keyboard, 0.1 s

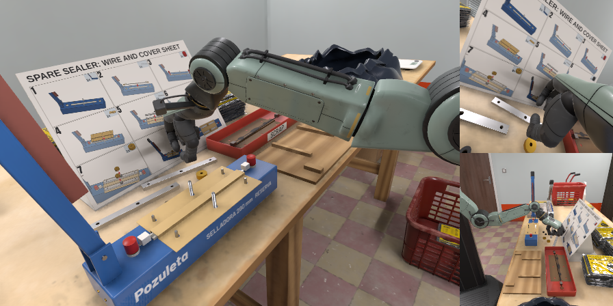R -138 305 566, -12 99 4, -52 -10 85, 10, tips 22 35 129, 24 78 130, 8 52 89, -13 48 79. Base. Camera 352, -4 48 88, 100 9 0

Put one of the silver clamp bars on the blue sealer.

> a1 f3
